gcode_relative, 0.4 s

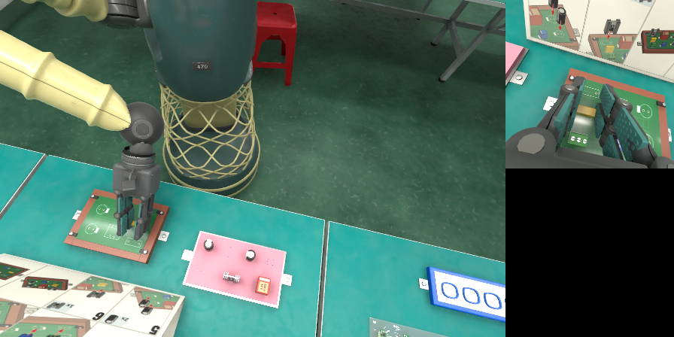R 669 -166 839, 64 -22 -74, -32 -95 0, 25. Camera 869 31 1429, -48 13 -87, 12 99 8

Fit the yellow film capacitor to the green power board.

G91 G1 X-0.7 Y1.1 Z-2.8 A0.0 B0.0 C0.0 S0.0
